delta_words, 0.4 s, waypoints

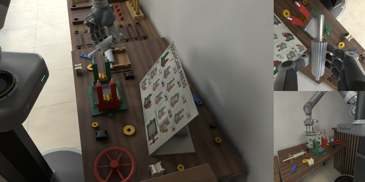R -134 584 850, 5 100 -3, -80 6 59, 38, tips 0 -34 175, 30 27 178, 0 28 178, -30 28 178. Base. Camera 845, 0 73 69, 100 0 0

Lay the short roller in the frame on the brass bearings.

R left 8 up 13 near 59 ccw 24 tipleft 2 close 15t500528490i500484495m500485495r500485495 B500500500
